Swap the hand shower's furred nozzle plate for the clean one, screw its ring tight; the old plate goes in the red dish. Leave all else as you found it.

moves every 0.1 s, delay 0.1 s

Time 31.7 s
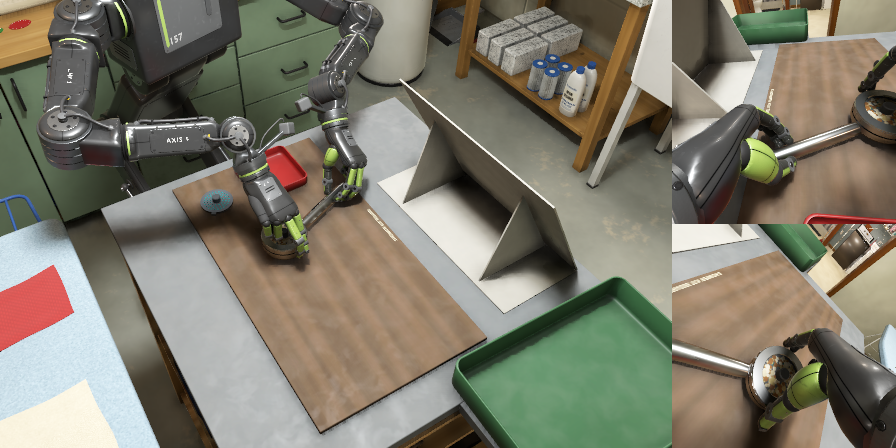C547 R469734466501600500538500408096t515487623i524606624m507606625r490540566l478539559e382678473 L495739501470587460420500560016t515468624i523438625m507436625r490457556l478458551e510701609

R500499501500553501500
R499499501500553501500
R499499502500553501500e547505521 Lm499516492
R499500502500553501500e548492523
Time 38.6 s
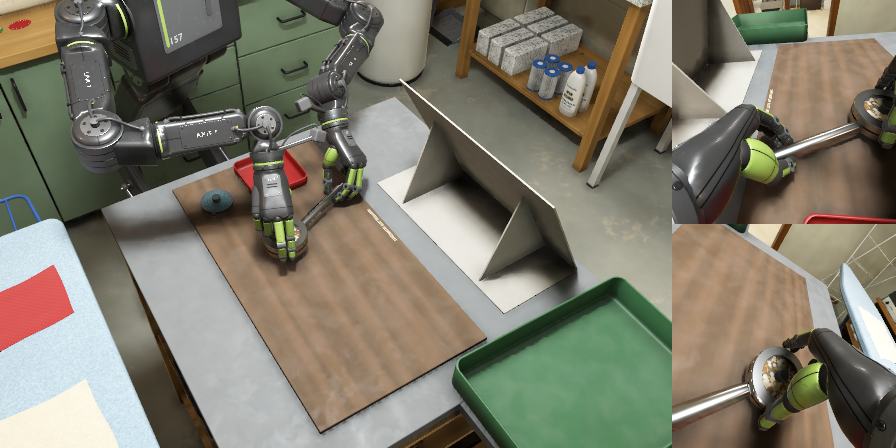C547 R470734466502600500495500400096t515488623i524604625m506606625r490541566l479539559e395682478 L495739501470587460420500560016t515468624i523438624m506436625r490457556l478458551e510701609

R499499502500553501500e547497522
R498501503501553501500e544484522
R499499502500552501500e543478525
R499497501500547501500e540487527
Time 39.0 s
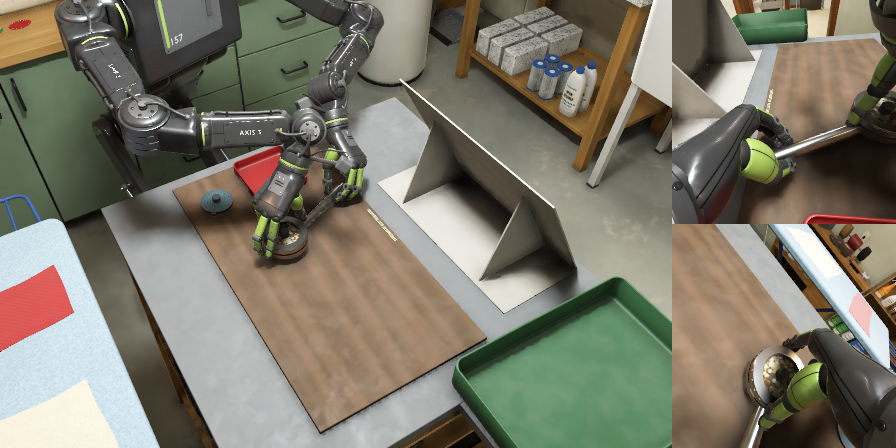C547 R469734466501600500424500434096t515488623i524604625m506606625r490541566l479539559e413677488 L495739501470587460420500560016t515468624i523438625m506436625r490457556l478458551e510701609

R499497500500542500500e535494528
R499499501500528500500
hold
hold
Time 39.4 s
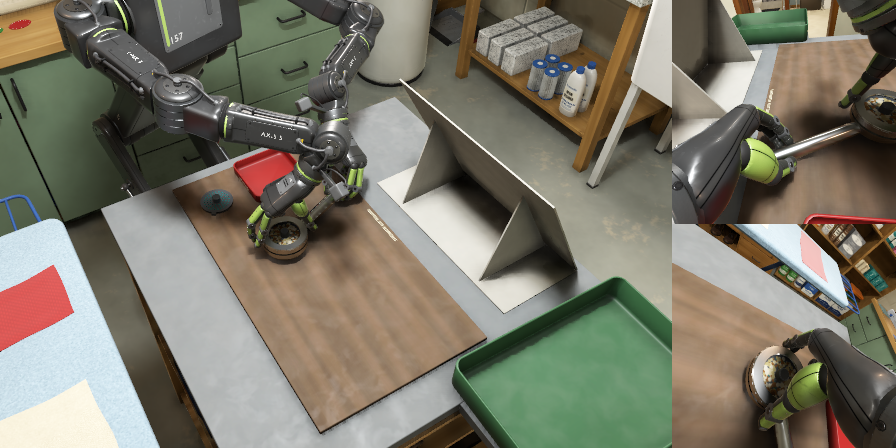C547 R470734466500600500404500471096t515488623i524604625m506606625r490541566l479539559e423676496 L495739501469586460420500560016t515468624i523438625m506436625r490457556l478458551e510701609

hold
Rt500506502i500497501m500496500
R499498501t500508502i500489501m500488500
R499498501500499500500t500507501i500490500
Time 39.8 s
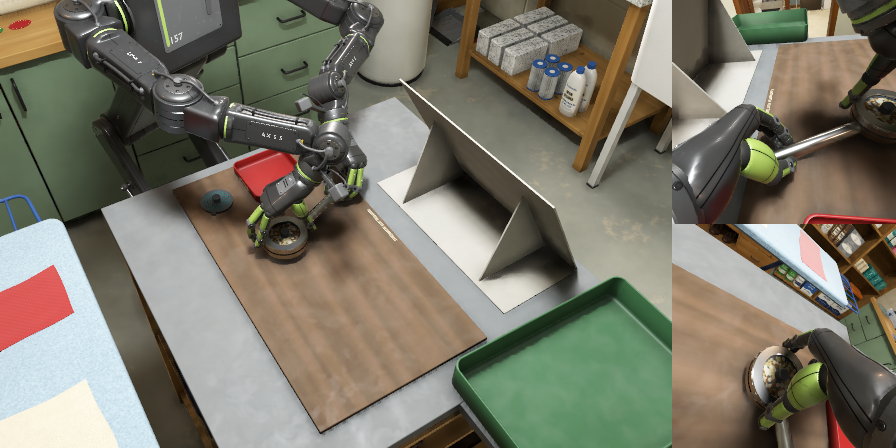C547 R470733466500600500404500471094t515493624i524601626m506602625r490541566l479539559e422676496 L495739501470586460420500560016t515468624i523438624m506436625r490457556l478458551e510701609

R499498501500495500500t500502500i500497500m500495500
R499499501500481500500i500503500
R499498500500466500500t500517503i499495502m500493500r500500499l500500499e478492479
R498498500500457500500t500533502i499483502m500485499r500500497l500500497
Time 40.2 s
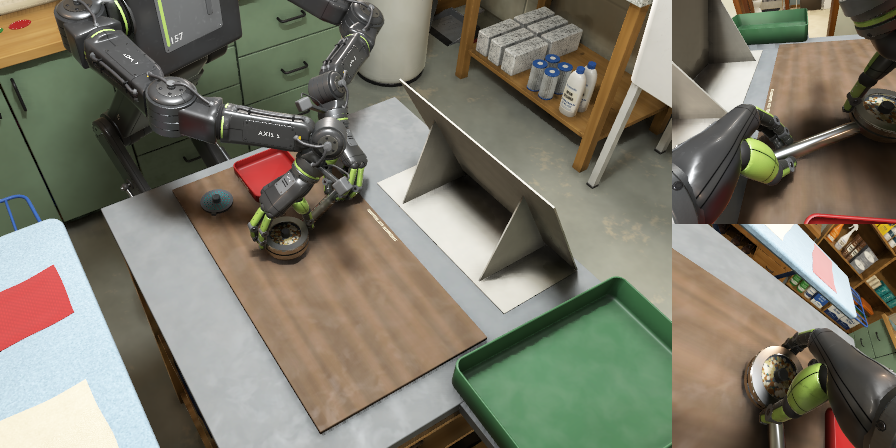C547 R470733466500600500416500445088t516495625i524599626m506597625r490541565l479539559e417674490 L495739501470586460420500560016t515468624i523438625m506436625r490457556l478458551e510701610

R498499500500451500500t501545499i499477502m500477498
R499499500500449500500r500500497e463488476
R499499501500448500500t501544498i498479501m500478498r500500497l501501498 Lt500471488
R499499501500448500500l501501498e460489481
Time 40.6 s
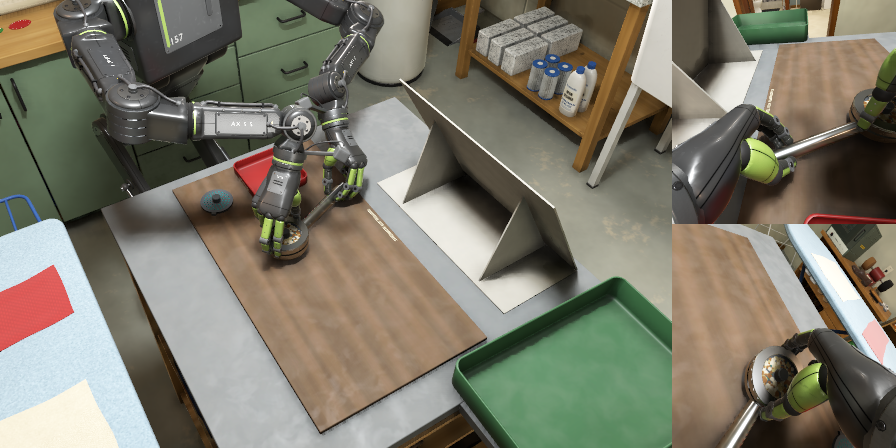C547 R470733466500600499478499402084t516497625i524597626m506596625r490541562l478540556e401669479 L495739501470586460420500560016t515468624i523438625m506436625r490457556l478458551e510702609

R499499500501448500500r500500497l501501498
R499499501501447500500
R499499501500447500500r500501497l500500498e458497489
R499500501500450500500
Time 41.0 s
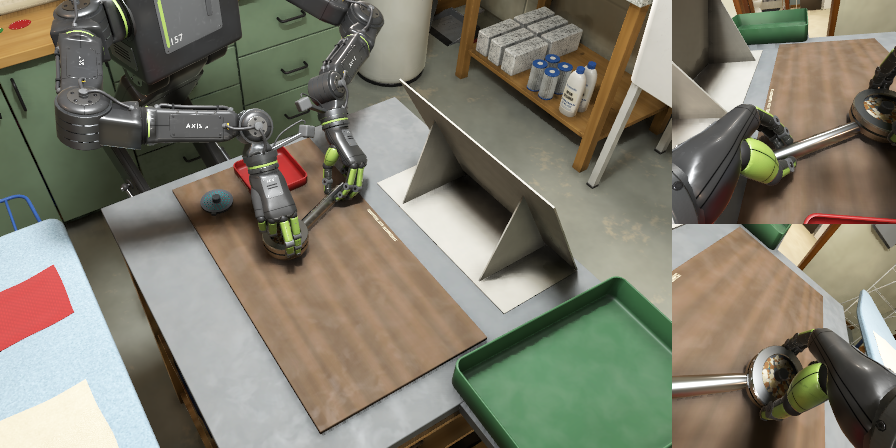C547 R470733466500600499556500417084t516497625i524597626m505596625r490541559l479541554e382666473 L495739501470587460420500560016t515468624i523438624m505436625r490457556l478458551e510701609

R499500501501455500500e473495496
R499500501501459500500r500501498l500501498
R499500501501463500500e488497499
R499500501501467500500
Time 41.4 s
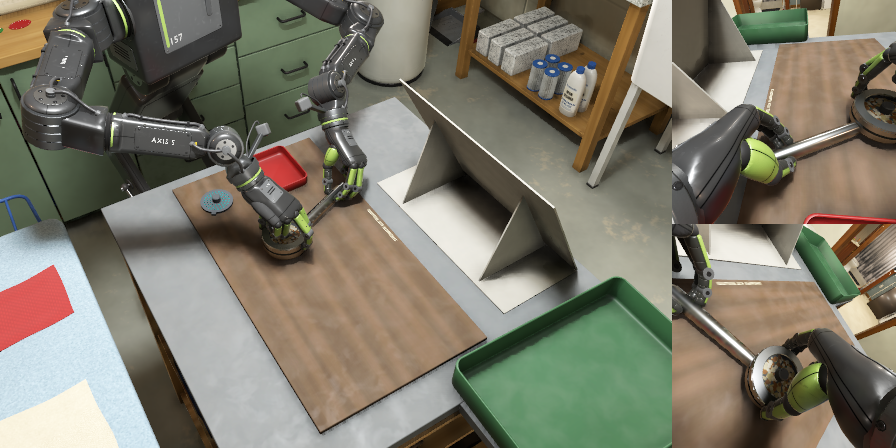C547 R470733466500600499594499467084t515497625i523597626m505596625r490542557l478541551e373664472 L495739501470587460420500560016t515468624i523438624m505436625r490457556l478458551e510701609

R499501501501469501500
R499500501501470501500
R500500501501469501500e505524501
R500500501501468501500e511531502
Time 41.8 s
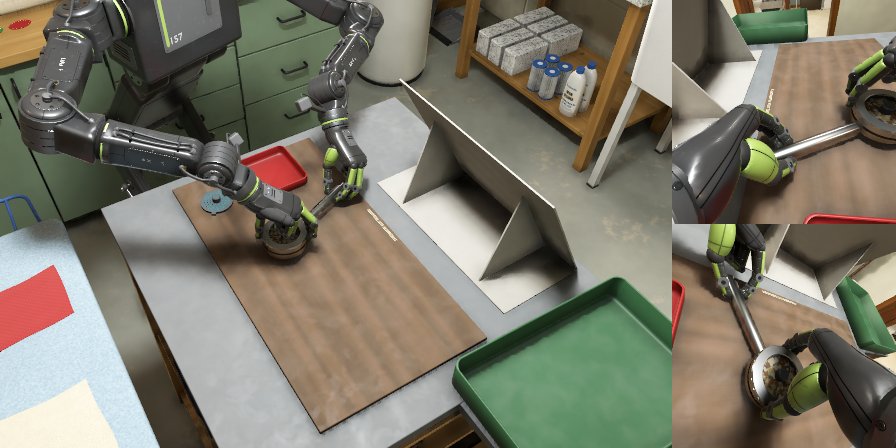C547 R470733466500600499599500513084t515497625i523597626m505596625r490542556l478542551e373670471 L495739501470587460420500560016t515468624i523438624m505436625r490457556l478458551e510701609

R500500501501465500500e517535505
R499500501501459501500
R499500501500453501500
R500500501500453501500
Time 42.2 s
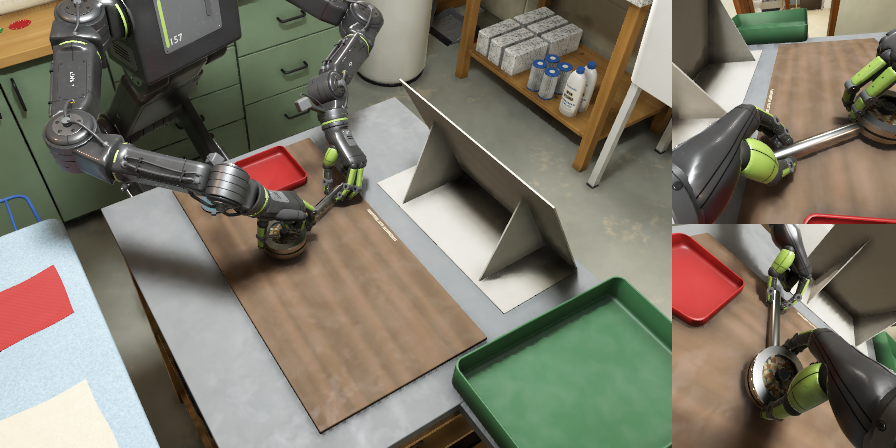C547 R470733466501600500574499568084t515497625i523597626m505596625r490542556l478542551e385680474 L495739501470587460420500560016t514468624i523438624m505436625r490457556l478458551e510701609

R500500501500456501500
R499500501500469501500
R499500501499486501500
hold
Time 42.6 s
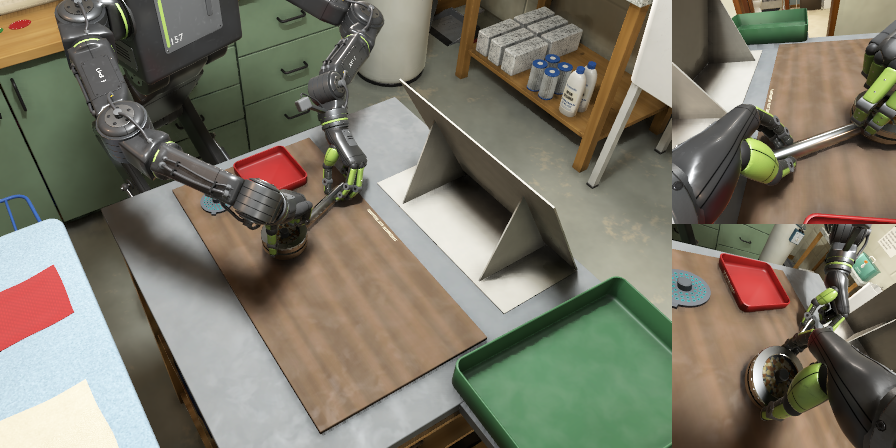C547 R470733466501600501536499593084t515497625i523597626m505596625r490542556l478542551e402680481 L495739501469586460420500560016t514468624i523438624m505436625r490457556l478458551e510701609

hold
Rt500530500i499485501m501484499r500501500
Rt500509501i500496501m500495500r500501500
R499500501499502500500t500499500i500501500m500501500r500499500
R499500501499505500500t500497500i500502501m500503500r500499500
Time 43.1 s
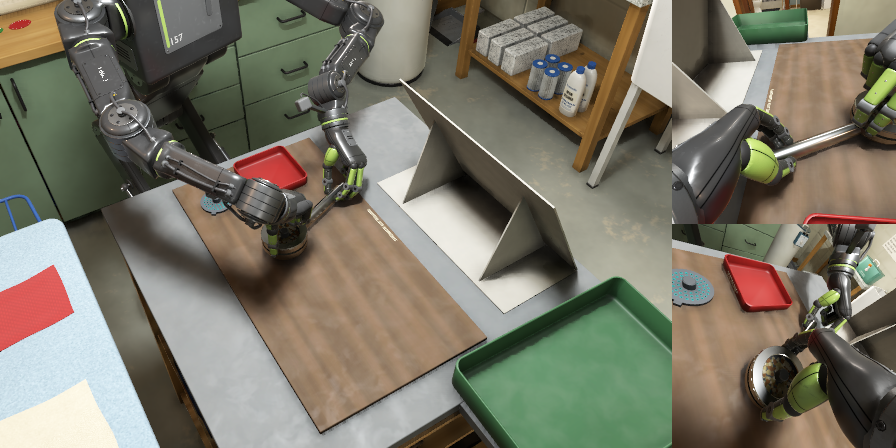C547 R470733466501600500536499593086t515496625i524597626m505597625r490543556l478542551e401680481 L495739501469586460420500560016t515468624i523438624m505436625r490457556l478458551e510701609

R499500500499520500500t501496499i500505499m500507500
R499500500499536500500t501495499i500506499m500510500r500499502l500499501
R499499500500544500500t501494498i500507498m501507500r500499506l501498505e451500484
R500497501500547499500t500496499i500504499l500498504
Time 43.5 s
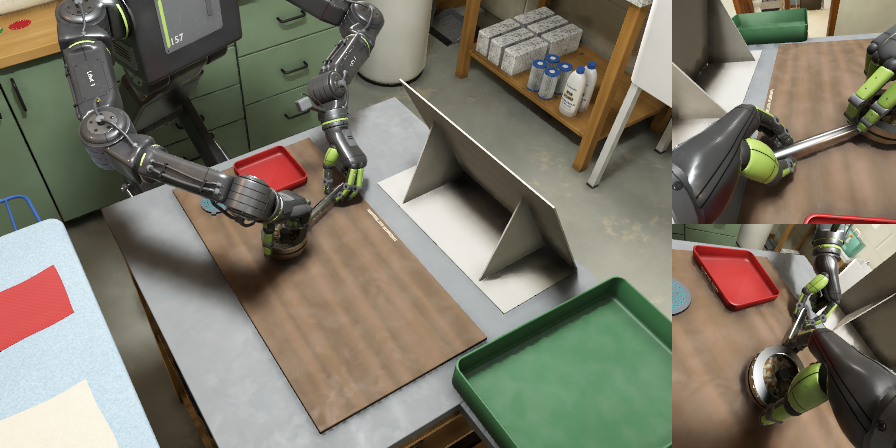C547 R469734466500600500568500574096t515490624i524604625m505605625r490541557l478541551e385681475 L495739501469586460420500560016t514468624i523438624m505436625r490457556l478458551e510701609

R500497501500547499500
R500497502500542499500r500500502l500500502
R500498502499538499500r500500502
R501499501499536499500
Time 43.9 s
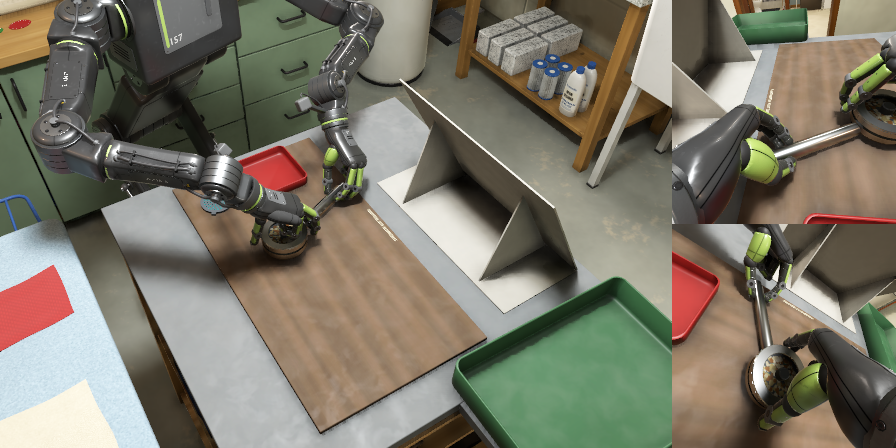C547 R469733466500600500599500516096t515488623i524606624m506607625r490541562l478539556e372677472 L495739501470587460420500560016t514468624i523438624m505436625r490457556l478458551e510701609

R501498501500536499500r500500502l500500502
R500498501500536500500r500500502
R500498501500538500500
R501498501500541499500l501500502
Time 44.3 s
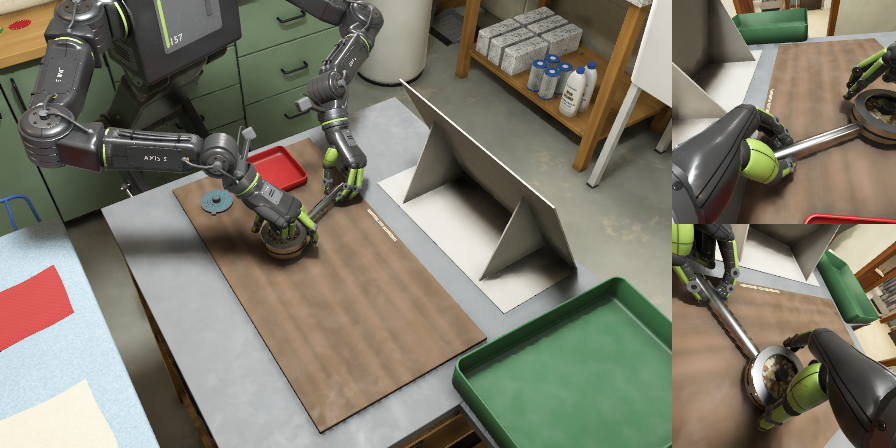C547 R469733466500600500593500463096t515488623i524606624m506607625r490540565l478539558e372675472 L495739501470587460420500560016t514468624i523438624m505436625r490457556l478458551e510701609

R500498501500544499500r500500501
R500498501500548500500
R501499501500552500500e543505509
R501499501499553501500
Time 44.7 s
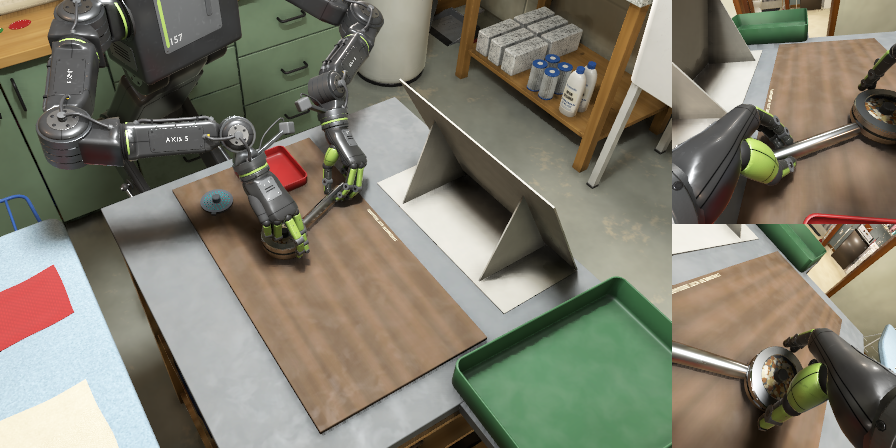C547 R469733466501600501547500412096t515488623i524606624m506607625r490541566l479539560e384677474 L495739501470587460420500560016t514468624i523438624m505436625r490457556l478458551e510701609

R500499501499553501500
R499500502500553501500e546505519
R499500502501553501500e547499522
R499499502501553501500e547489524
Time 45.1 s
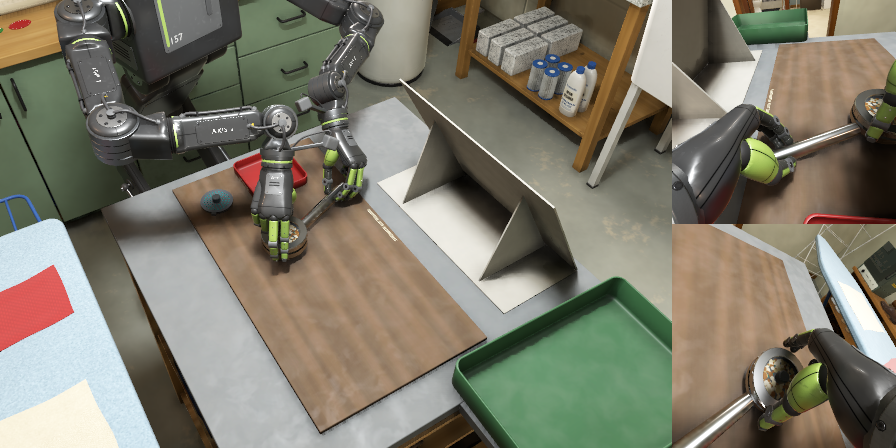C547 R470733466501600500469500405096t515488623i524606624m506607625r490541566l479539560e404679482 L495739501469586460420500560016t515468624i523438624m505436625r490457556l478458551e510701609

R499499502500552501500e543483526
R499497501499549501500
R499497501500545500500e534501529
R498499502500530500500
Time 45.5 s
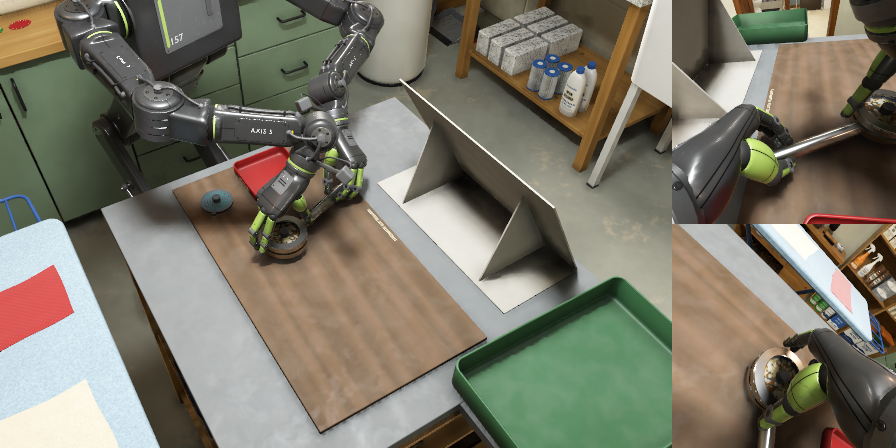C547 R470733466500600500412500453096t515488623i524606624m506607625r490541566l479539560e420676493 L495739501469586460420500560016t515468624i523438624m505436625r490457556l478458551e510701609

R498499501500512500500
hold
hold
Rt500502501i500498501m500497500
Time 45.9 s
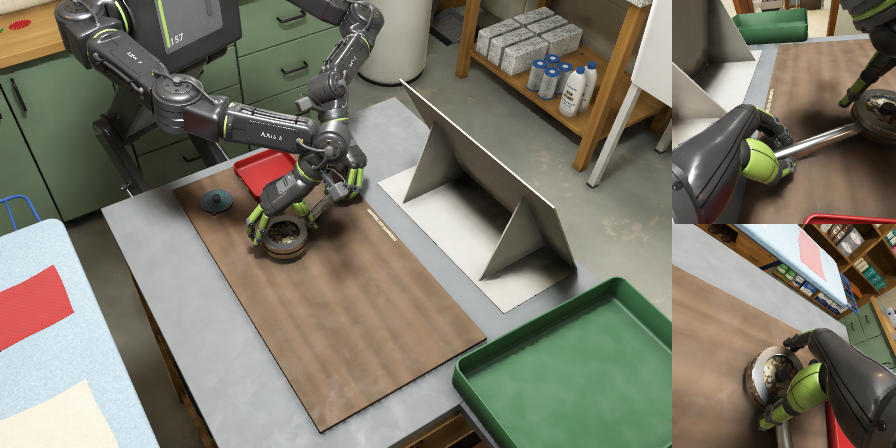C547 R470733466501600500404501471096t515488623i524606624m506607625r490541566l479539560e422676495 L495739501470586460420500560016t515468624i523438624m505436625r490457556l478458551e510701609

R499500501t500512501i500488501m500488500
R499500501500499500500t500511501
R499499501500495500500t500507500i500495500m500495500
R499498501500481500500t500507501i500498501m500497500
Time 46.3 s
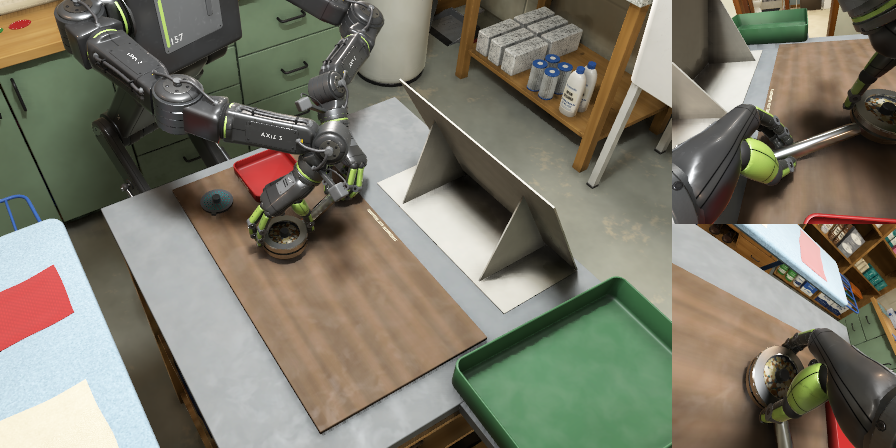C547 R470734466500600500405500469088t515495624i524598625m506598625r490541566l479539560e422676495 L495739501469586460420500560016t515468624i523438624m505436625r490457556l478458551e510701609

R499498500500466500500t500523502i499490502m500490500r500500497l500500498e477492479
R499498500500457500500t500536500i499482502m500482499
R499498500500451500500i499482502l501500497e468485476
R499498500500448499500t500536498i499481501m500481499r500500497l501500497
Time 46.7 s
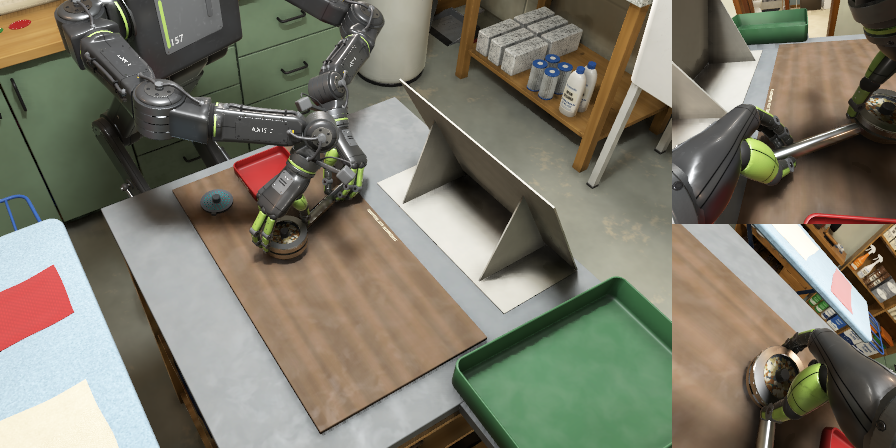C547 R470733466500600500434500425085t516498625i524597626m506598625r490541564l479539558e410671485 L495739501469586460420500560016t515468624i523438624m505436625r490457556l478458551e510701609

R498499500500448500500
R498499500500448500500t500537498m500481499r500500497l500500498
R499499500501448500500r500500497l500500498e457492483
R499499500501448500500t500534499i498483501m500482499l500500498
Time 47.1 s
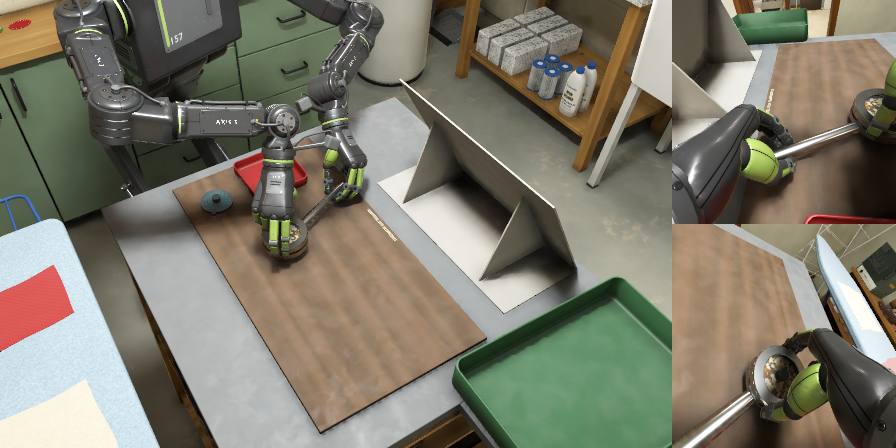C547 R470733466500600500509500400084t516498624i524597625m506597625r491540561l479539555e392667476 L495739501469586460420500560016t515468624i523438624m505436625r490457556l478458551e510701609

R499499500500447500500t500533499m500483499r500501497l500501498e458496489
R499499500500450500500t499532499i499484501l500501498
R499499500501455500500t499531499m501484499e472495496 Le500500498
R499500500501458500500t499530500r499501498l500501499
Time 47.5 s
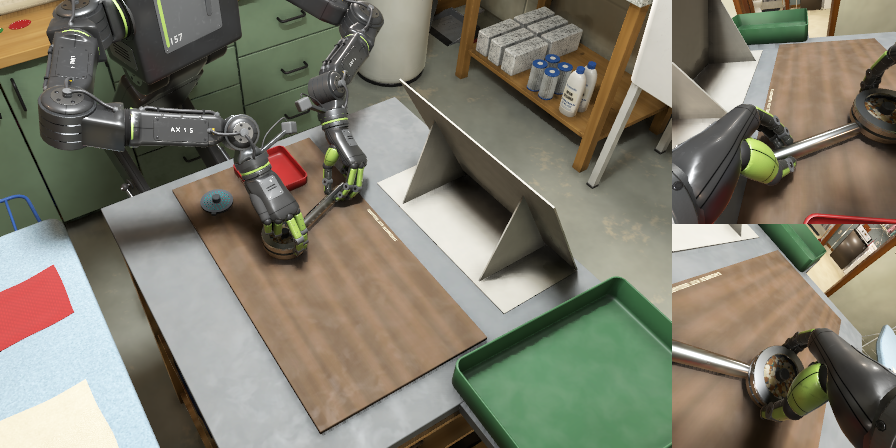C547 R470733466500600499576500434084t516498625i524597625m506598625r491541558l479540552e376665472 L495739501470587460420500560016t515468624i523438624m505436625r490457556l478458551e510701609

R499500500501463500500t499529500i499484502l500501499e488496499
R499500500501467500500t500528500r499501499
R499500499501469500500i498485502m500484500r500502499
R500500500501469500500t500529500i498484502e501517499
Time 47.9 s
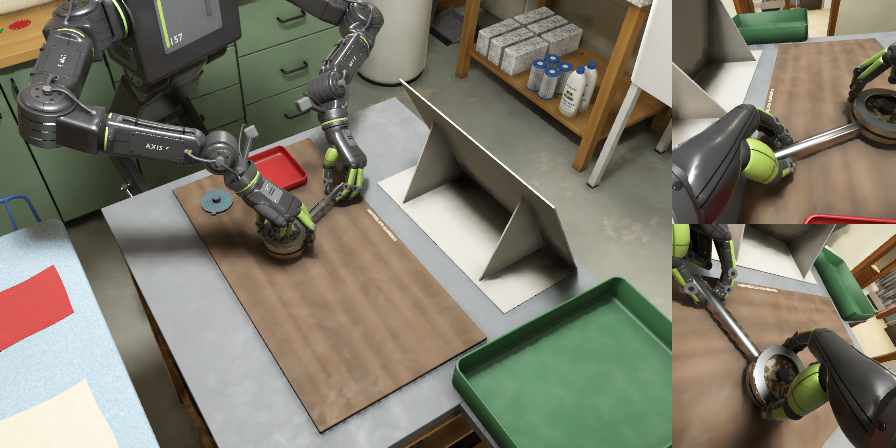C547 R469733466500600499599500484085t515498624i524597625m506598625r490542556l478541551e372665471 L495739501470587460420500560016t515468624i523438624m505436625r490457556l478458551e510701609

R500500500501468501500e505529501
R500500500501468501500t500531499i499483501m500483499e510535503
R500500500500465500500t500532499i499482501m500482499e520535505
R500500500500457501500e535529509
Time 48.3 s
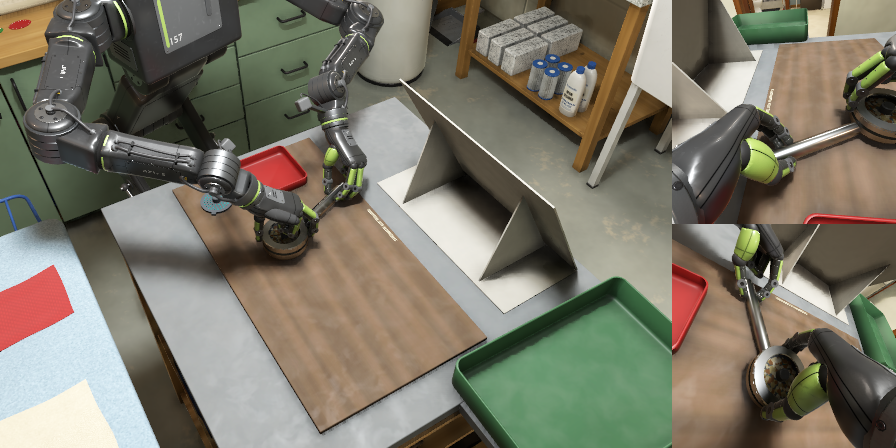C547 R469733466501600500595499532084t515498624i524597625m506598625r490543556l478542551e376678472 L495739501470587460420500560016t515468624i523438624m505436625r490457556l478458551e510701609

R499500501500453501500i498484501m500483499
R500500502501454501500t500530500m500484500
R500500502500456501500t500529500i499485502
R500497502500470501500t500528500m501485500
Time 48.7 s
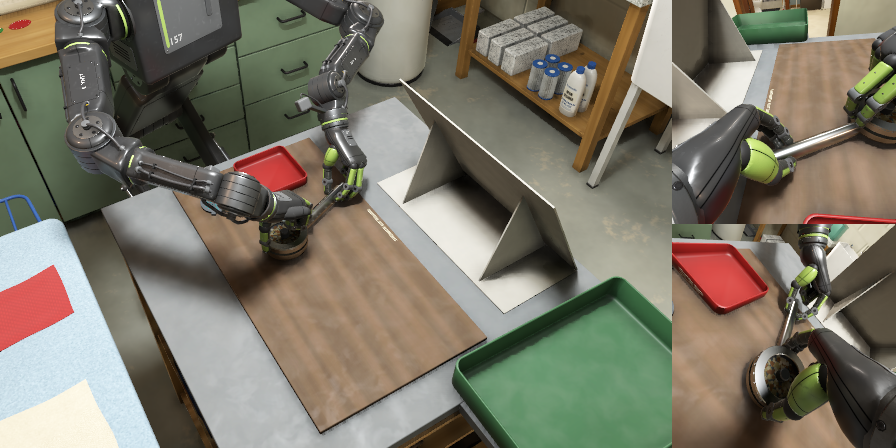C547 R470733466502600500546499589085t515498624i524597625m506598625r490543556l478542551e397682479 L495739501470587460420500560016t515468624i523438624m505436625r490457556l478458551e510701609

R499493502500488501500
R499490502t501530500i498484501m501484499
R499490501t501532499i498483501m500483499
R499493501t501533499
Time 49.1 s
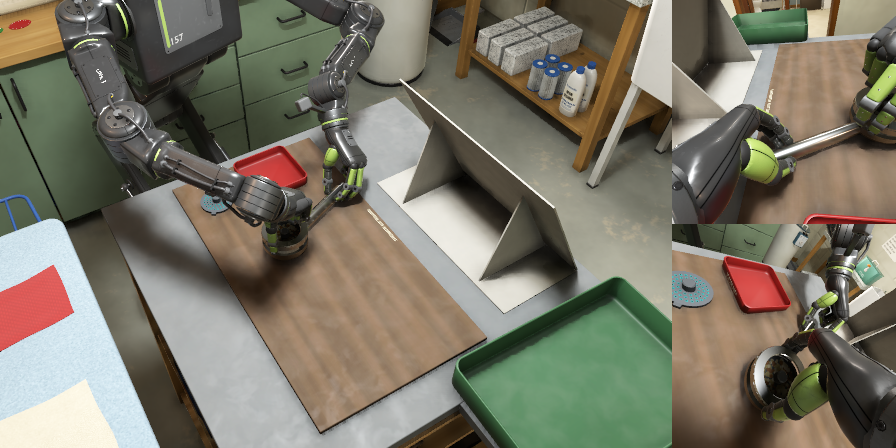C547 R470730466501600500536499593085t515498624i524597626m507598625r490543556l478542551e401680480 L495739501470587460420500560016t515468624i523438624m505436625r490457556l478458551e510701609

R499496501t501532499
hold
Rt501531499i498484501
Rt501529500i498485501m500484499 Lt501473489i498512496m500516492
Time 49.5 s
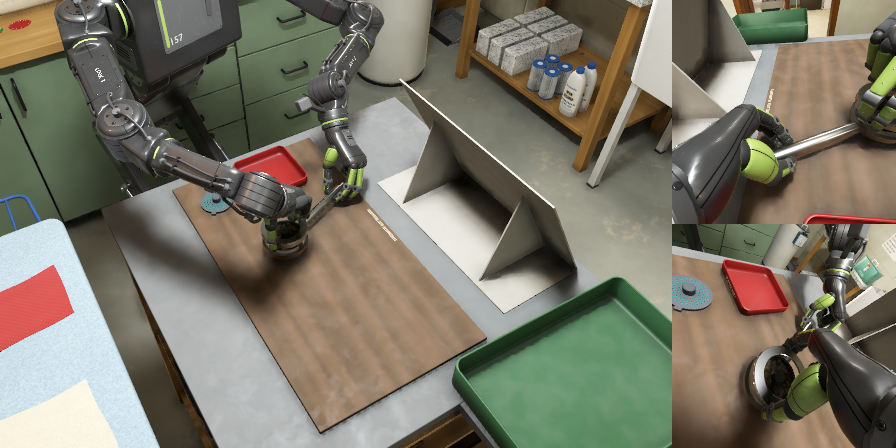C547 R469729466501600500536500593084t515498624i524597625m506598625r490543556l478542551e401679480 L495739501470586460420500560016t515468624i523438624m505436625r490457556l478458551e510701609

R497492499500503500500t501526501i498487502m500486500 Lt500488496i499506498m500507497
R492484495500507500500t501522501i499489502m500488500 L500499501500501499500t500501500i500499500m500499500
R480483485500514500500t501520501m501489500 Lt500502500i500497500m499497500
R467489473500521500500t501521501e458496483 Lt500504500i500496500m500495500
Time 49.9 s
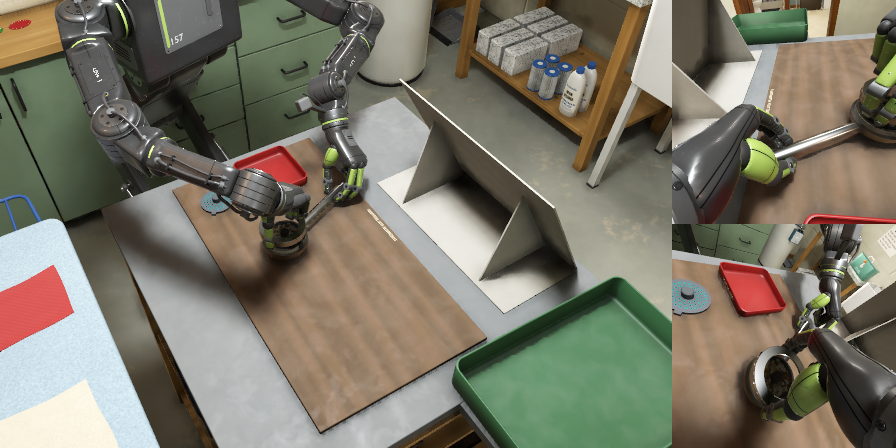C547 R467725464501600500543500590085t515497624i524597626m506598625r490543556l478542551e394678477 L495739501470587460421500561019t515470624i523437625m506435625r490457556l478458551e510701609

R460497466500525500500t501523501i499488501m501488500 L499492500500501499500t499507500i500493500m500494500r500501502l500501501
R460504465500526500500m500488500 L498481499501502497500t500507500i501493500m501496500r500502506l501502505
R466516472500524500500 L493469493504506493500t500504500i501497500r500501504l500501504
R475527480499522500500 L486461483506512488500i501499501r500503505l501502504
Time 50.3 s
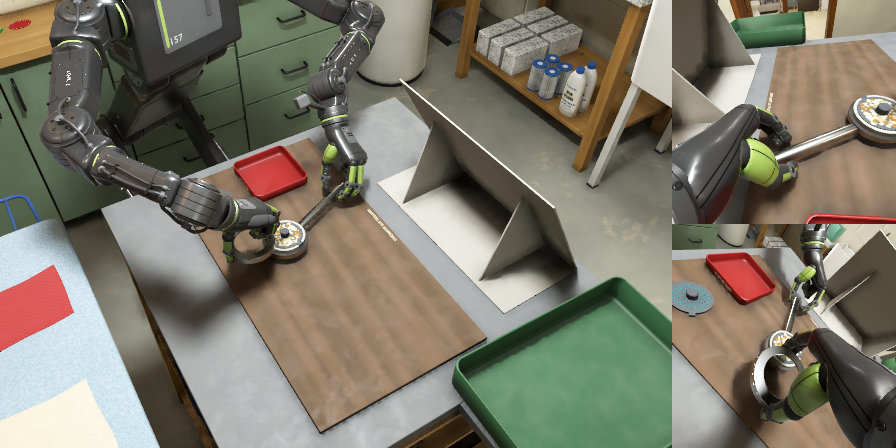C547 R451726449500600500574500568085t515497624i524597626m506598625r490543556l478542551e372679472 L494734500472588463422502563032t515477624i523430625m506429625r490459559l478460554e511697606

R486529489499517501500t501522501i498489501m500489500 L478466472507516486500r500502504l501502503
R494523496500511500500 L472478464509517486500l501502503
R499513500500506500500t501521501i498490501 L469487459509517486500l500500502e475473446
Rt501520501e500499500 L467492458509518487500r500500502
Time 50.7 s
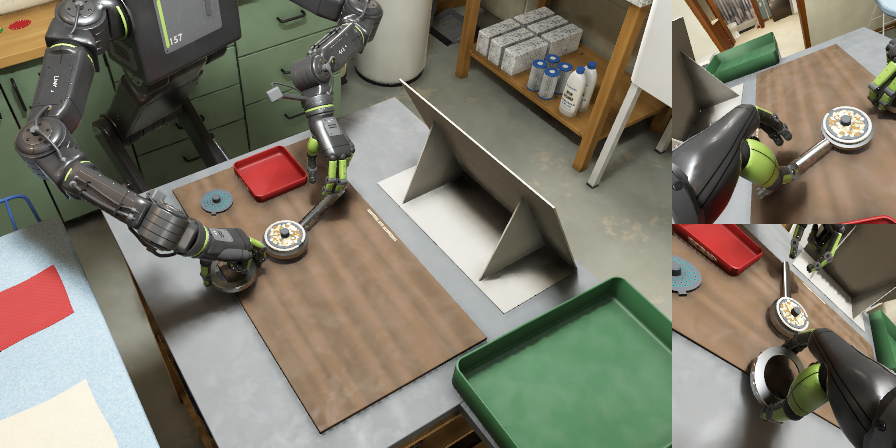C547 R445737444500600500587500549085t515497624i523597625m506598625r490543556l478542551e366684473 L485723487484597480441507580033t515477624i524430626m506429625r490461564l479462558e505684585

Rt501519501i499490501m501490500 L469494461509517489500l500499501
L472495465509515490500r500499501l500500501e459475456
Rt500518501 L478496473507512492500r500499501e463477465
Ri499491501m501491500 L485495481504508495500l500500501
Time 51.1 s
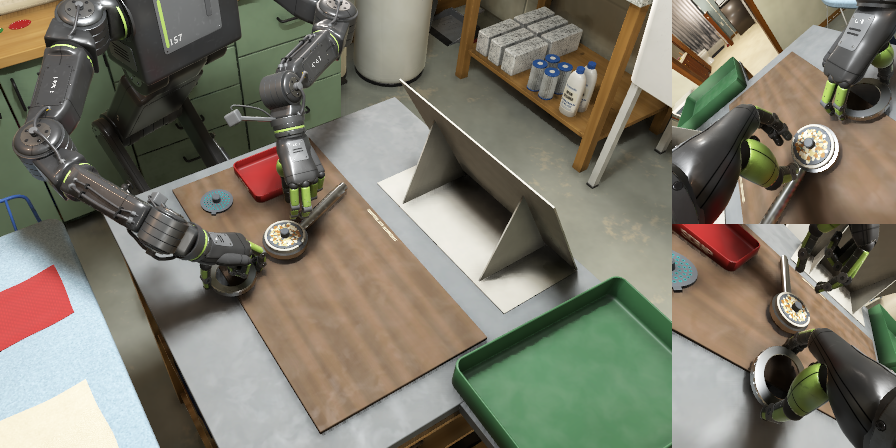C547 R445738444500600500587500549085t516497624i523597625m506598625r490543556l478542551e366683472 L472721470497600497463502593033t515477624i524430626m506429625r490460565l478461559e488674566

Rt500517501 L492497491502504498500
hold
Rt500516501i499492501
R500499502t500515501m500492500
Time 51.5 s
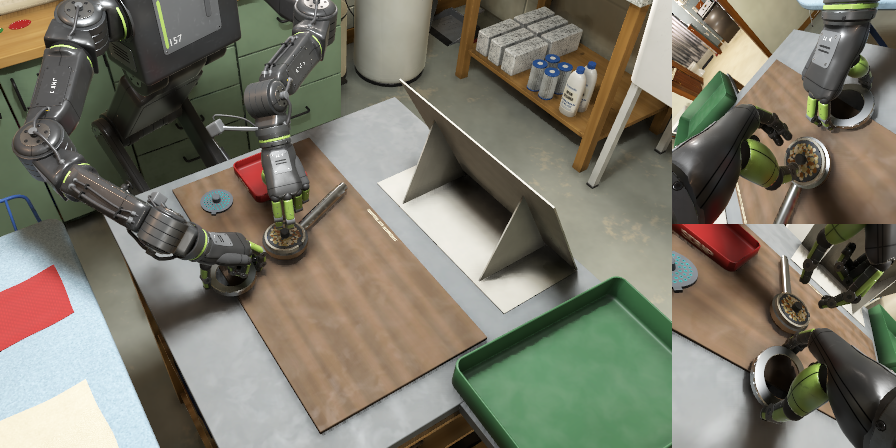C547 R445738444500600500587500549085t516497624i524597625m506598625r490543556l478542551e366683472 L469720466500600501469499595033t515477624i524430626m506429625r490460566l478461560e484673563

hold
Rt500514502
Ri499493501m501493500
R500498502t500514502
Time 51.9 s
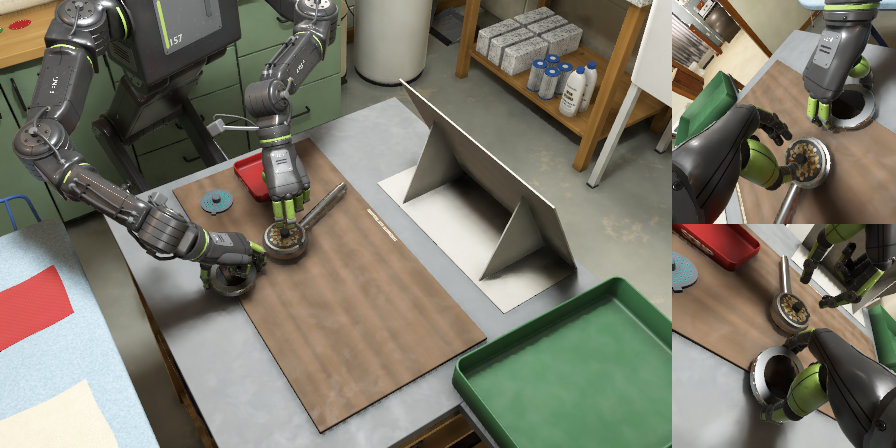C547 R445738444500600500587500549086t515496624i524597625m506597625r490543556l478542551e366683472 L469720466500600500468500595033t515477624i524430626m506429625r490460566l478461560e484673563

Rt500517501i499492501m501492500 L501500502
Rt500522501i499489502m500489500
Rt500524501 L500499501
Rt500522501
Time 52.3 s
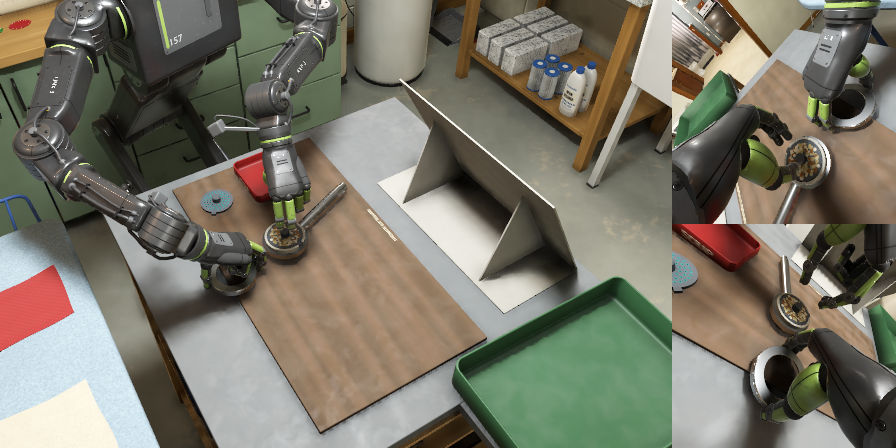C547 R445738444500600500587500549085t515497624i524597626m506598625r490543556l478542551e366683472 L470721466500600500468500595033t515477624i524430626m506429625r490460566l478461560e484673563

Rt500523501i499488501m500488500 L500501502
Rt500524501i499487501 L502509503
L503517503
L502520502
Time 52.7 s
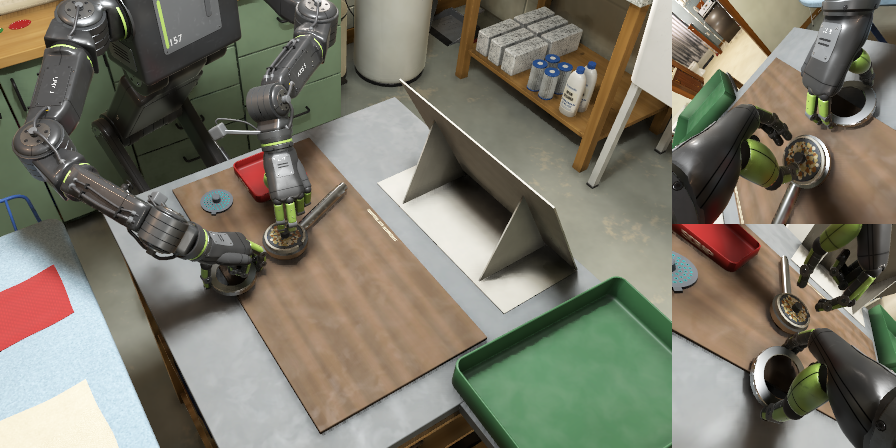C547 R445738444500600500587500549085t515497624i524597626m506597625r490543556l478542551e366683472 L470725466500600500468500595033t515477624i524430626m506429625r490460566l478461560e485676564

Ri499488502 L500520502
Rt501523501i499489501 L499514502
L500508502
Rt501524501i499488501
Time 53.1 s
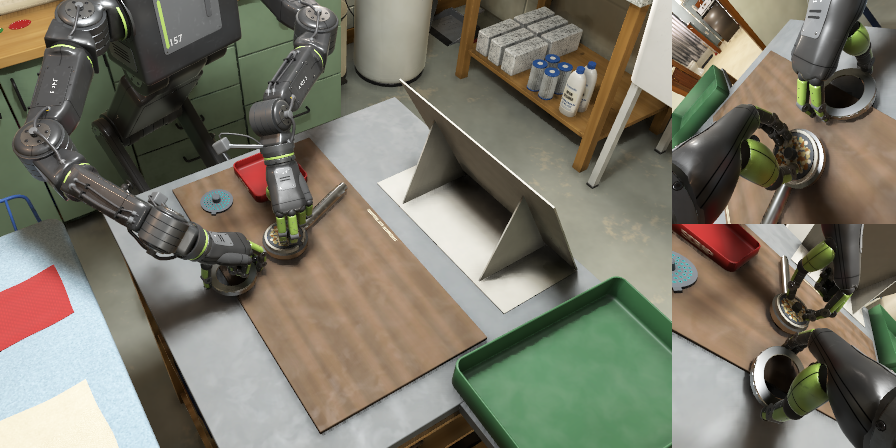C547 R445738444500600500587500549085t515497624i524597625m506597625r490543556l478542551e366683472 L470732466500600500468500595033t515477624i524430626m506429625r490460566l478461560e484679564

hold
hold
Rt501523501 Lt500493501i500509500m500508501
Lt500489501i500513500m500511501
Lt500489500i500509500m500512500
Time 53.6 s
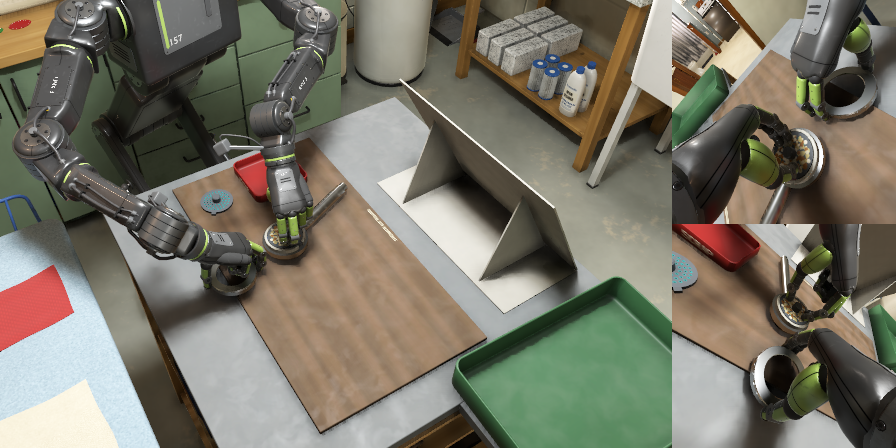C547 R445738444500600500587500549085t515497624i524597625m506597625r490543556l478542551e366683472 L471732466500600500468500595022t515472625i524436626m506435626r490460566l478461560e484680564

Lt500494499i499506499m500506499
Lt500496499
Rt501522501i498489501m501489500 Lt502483494i498509497m500507496r500500498l501500498
Lt503472489i498514495m499512494r500500497
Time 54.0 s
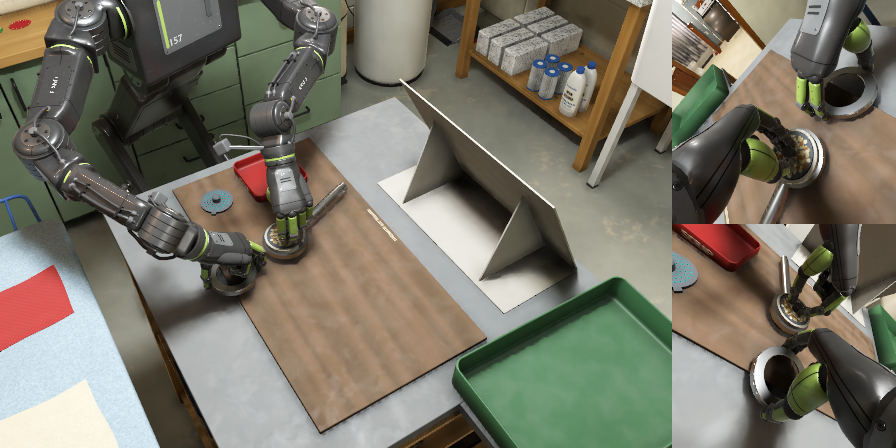C547 R445738444500600500587500549085t515497624i524597625m506597625r490543556l478542551e366683472 L470732467500600500468500595011t515467624i524442625m506441625r490460565l479461559e484680564

Lt503472488m499512494l501499497
L500496501t502480493i498510497m499508497r500500497l501499497
L499488502t502484494i498508497m500506497r500500497
L498481509t501486495r500500497l500500498
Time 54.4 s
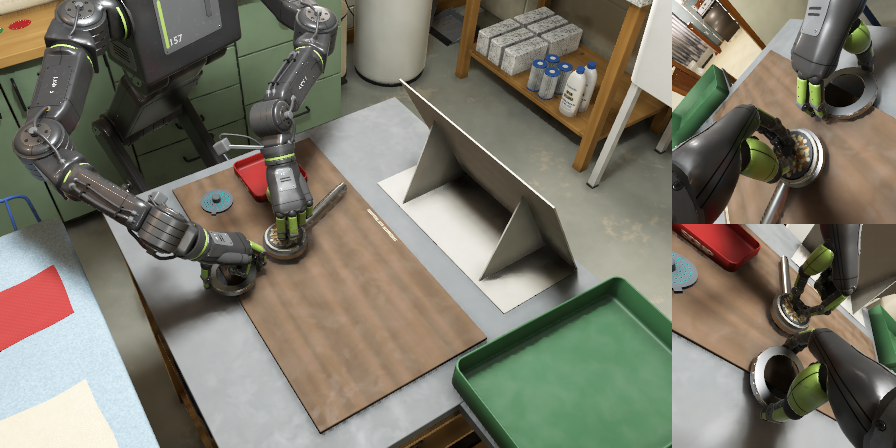C547 R445738444500600500587500549085t515497624i523597625m506597625r490543556l478542551e366683472 L470730467500600500468500595009t515466624i524442626m506442625r490460562l479460556e484679564

Rt500521501 L495480525t501488496i498508497m500505498r500500497l500500498
L492484540l500500498e529491521
L490491547t502487496r500499497l500499498e529494524
L489497549t502485495i498509497m500506497l500499498e526500525
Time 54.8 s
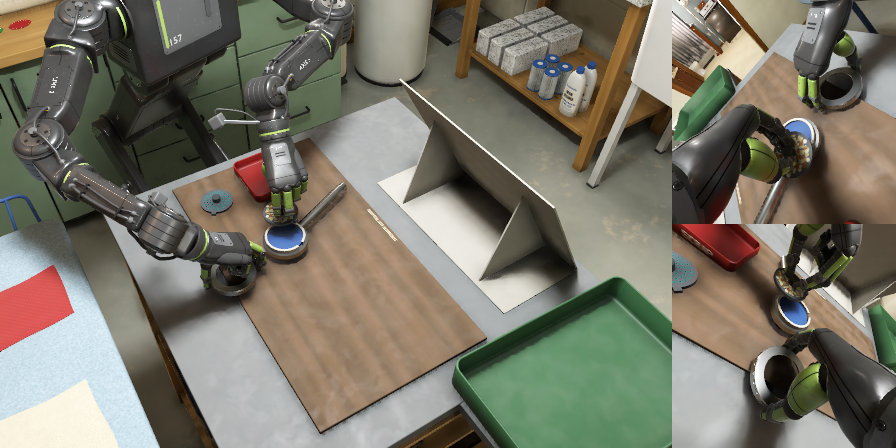C547 R445738444500600500587500549085t515497624i523597625m506597625r490543556l478542551e366683472 L467723481500600499468501595010t515466624i524442625m506442625r490460559l479460553e496675573

L489500550t502483495m500507497e523500524
L489500549r499499498l500499498
L489500549
L489502548t502485495
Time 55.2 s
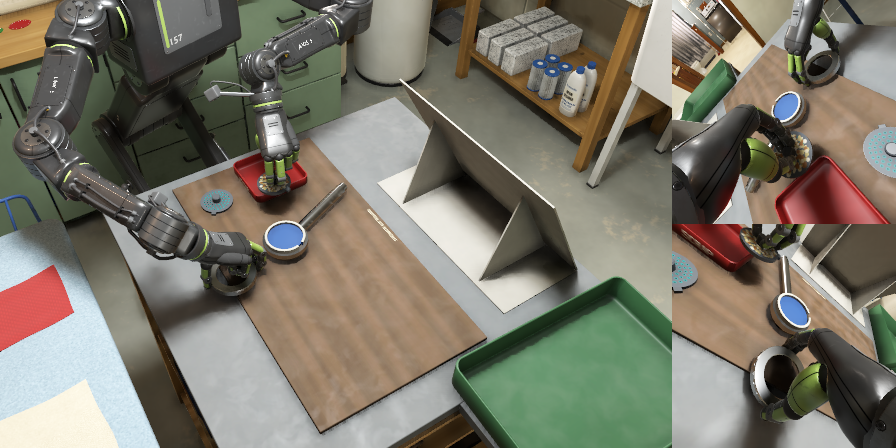C547 R445738444500600500587500549085t515497624i523597625m506597625r490543556l478542551e366683472 L462724502500600499468501595009t515466624i524442626m506441625r490458556l478458551e505676584

L490504543t501486496i498509497m500506498r500498499
L492506535t501488496i498508497
L495509524m500505498
L497510514t501489497
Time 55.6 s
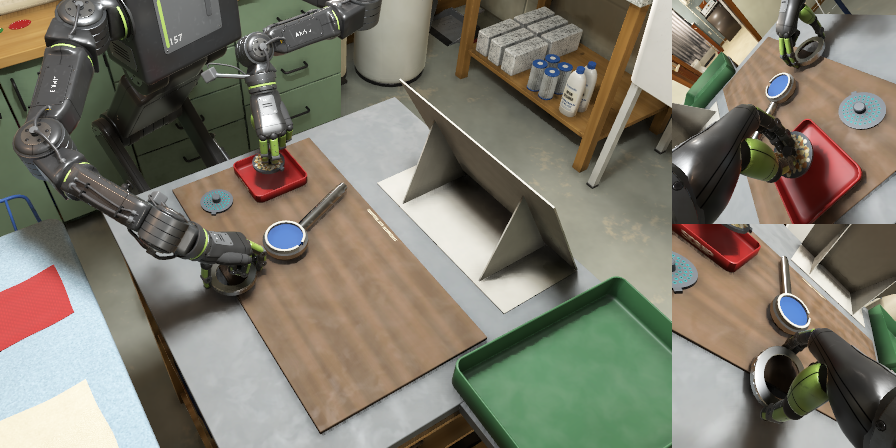C547 R445738444500600500587500549085t515497624i523597625m506597625r490543556l478542551e366683472 L458726517500600500468500595010t515466624i524442625m506442625r490457556l478458551e509679591

Lt501489497i498507498m500504498
hold
Li499506498
Lt501490497
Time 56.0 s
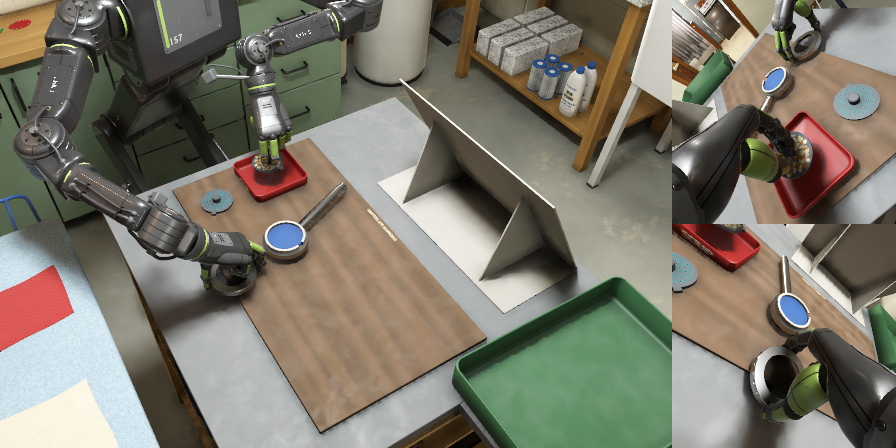C547 R445738444500600500587500549085t515497624i523597625m506597625r490543556l478542551e366683472 L458728518500600500468500595010t515467624i524442626m506441625r490457556l478458551e510679591

L500501502m500503499
L500509502t501491497
L499516502e499506500
L500518501
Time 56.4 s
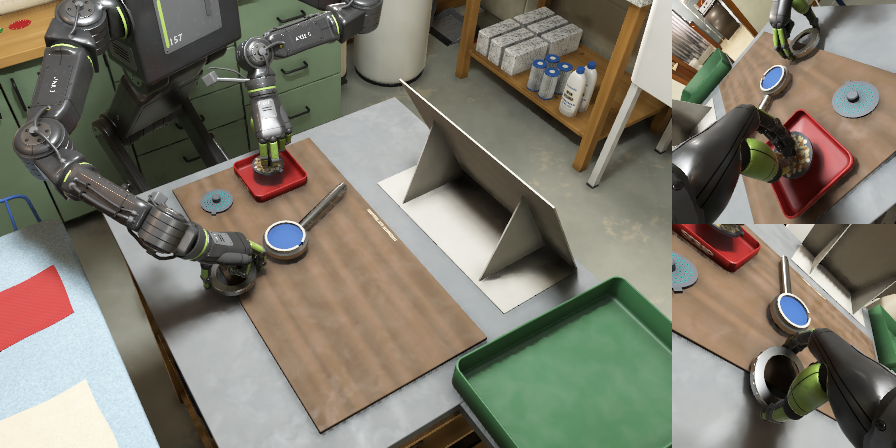C547 R445738444500600500587500549085t515497624i523597625m506597625r490543556l478542551e366683472 L458732518500600500468499595010t514467624i524442625m506441625r490457556l478458551e509681591

L500516501499500499500t501493498i498505498
L500512502t501491497
L499507502i498506498
Lt501489497
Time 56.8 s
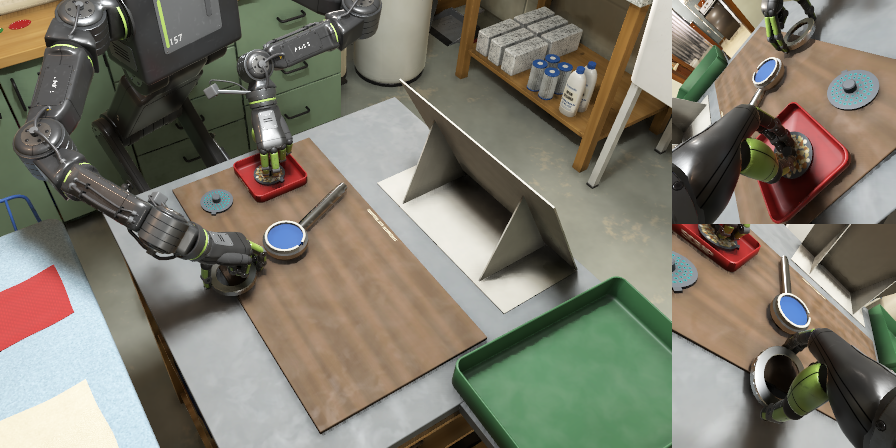C547 R445738444500600500587500549085t515497624i523597625m506597625r490543556l478542551e366683472 L458738518501600500468500595010t515467624i524442625m506441625r490457556l478458551e509684592

L500500501t501488497i499507498m500504498
Li499508497
hold
Lt501492498i499505499m500503499
